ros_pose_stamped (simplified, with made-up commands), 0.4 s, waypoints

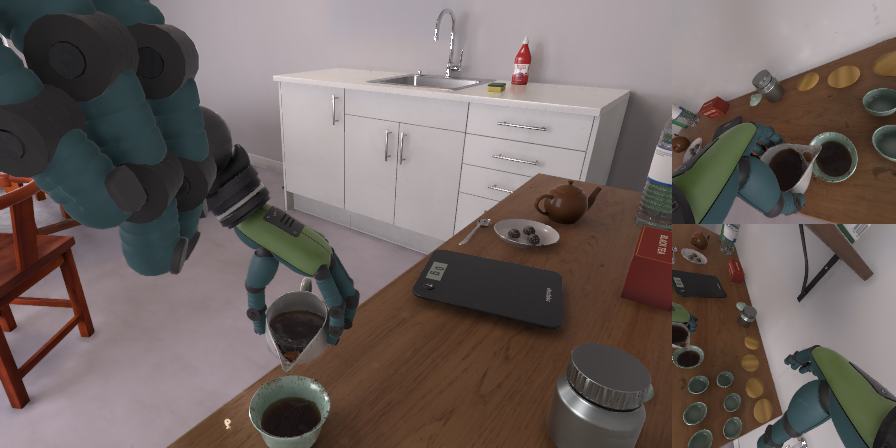R 595 0 361, 0 0 -100, 91 42 0, 96, tips 15 -12 123, 21 106 124, 4 106 125, -13 107 122, -28 104 102. L 564 284 103, -1 -3 -100, -98 -17 2, 66, tips 16 -7 125, 21 -88 125, 4 -89 125, -13 -84 122, -28 -84 109. Camera 733 -75 408, -29 86 -42, 95 32 0
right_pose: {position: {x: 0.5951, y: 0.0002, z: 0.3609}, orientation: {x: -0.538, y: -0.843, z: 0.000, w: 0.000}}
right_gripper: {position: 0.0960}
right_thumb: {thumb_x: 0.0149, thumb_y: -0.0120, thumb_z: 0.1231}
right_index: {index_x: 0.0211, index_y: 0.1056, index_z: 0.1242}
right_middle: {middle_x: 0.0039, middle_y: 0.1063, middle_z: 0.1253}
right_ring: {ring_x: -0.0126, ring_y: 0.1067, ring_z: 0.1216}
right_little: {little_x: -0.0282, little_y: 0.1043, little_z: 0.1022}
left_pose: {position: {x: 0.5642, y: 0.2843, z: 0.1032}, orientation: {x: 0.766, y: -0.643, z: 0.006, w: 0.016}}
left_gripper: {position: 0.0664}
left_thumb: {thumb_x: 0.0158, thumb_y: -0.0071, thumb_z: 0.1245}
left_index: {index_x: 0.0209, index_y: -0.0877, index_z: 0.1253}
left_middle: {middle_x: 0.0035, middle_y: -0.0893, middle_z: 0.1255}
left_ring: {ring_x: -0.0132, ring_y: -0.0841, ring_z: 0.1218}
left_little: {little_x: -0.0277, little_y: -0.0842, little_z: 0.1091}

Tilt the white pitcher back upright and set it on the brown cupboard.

right_pose: {position: {x: 0.5952, y: 0.0001, z: 0.3610}, orientation: {x: -0.538, y: -0.843, z: 0.000, w: 0.000}}
left_pose: {position: {x: 0.5666, y: 0.2846, z: 0.1081}, orientation: {x: 0.760, y: -0.634, z: 0.104, w: 0.093}}
left_gripper: {position: 0.0516}
left_thumb: {thumb_x: 0.0153, thumb_y: -0.0379, thumb_z: 0.1197}
left_index: {index_x: 0.0202, index_y: -0.0710, index_z: 0.1244}
left_middle: {middle_x: 0.0041, middle_y: -0.0787, middle_z: 0.1244}
left_ring: {ring_x: -0.0123, ring_y: -0.0806, ring_z: 0.1215}
